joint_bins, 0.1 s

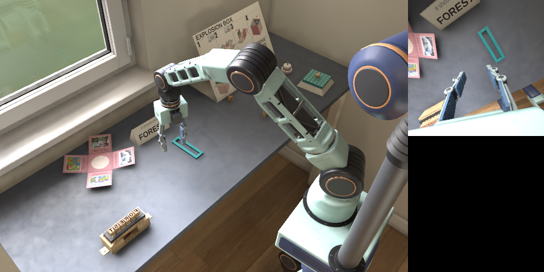R joints -19 42 -22 88 18 54 15, 583 45 118, 0 0 -100, -40 -92 0, 60. Torso joints 406. Base. Camera -90 722 1108, 44 -55 -71, -78 -62 0

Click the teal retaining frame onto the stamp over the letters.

141 132 133 124 126 127 105 110 128 128 128 128
